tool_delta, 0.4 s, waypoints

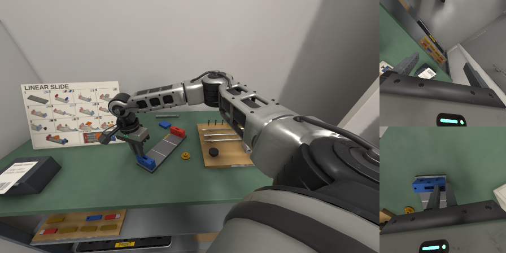R -207 383 350, -1 100 -1, -94 0 34, 15. L -451 146 13, 0 100 0, -73 0 -68, 110. Base. Head -43 36. Camera 447, 0 59 81, 100 0 0

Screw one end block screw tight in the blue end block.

R500500501501500407485 L500500500 B500500500
